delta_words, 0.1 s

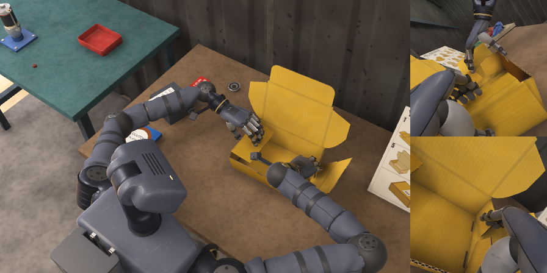R 170 1301 884, 6 99 12, 67 -13 73, 96, tips 15 -15 122, 21 109 123, 4 109 124, -13 110 120, -28 107 100. L 25 1304 1046, 39 86 -33, -67 51 55, 57, tips 15 -11 124, 21 -83 126, 3 -83 125, -13 -83 122, -28 -85 109. Base. Camera 1370, -7 77 64, 100 9 0

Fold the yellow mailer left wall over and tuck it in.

R right 0t500500500i500500500m500500501r500500500l500500500 L down 2 tipaway 0 close 2t500500500i500502499m500502500r500500500l500500500 B500500500
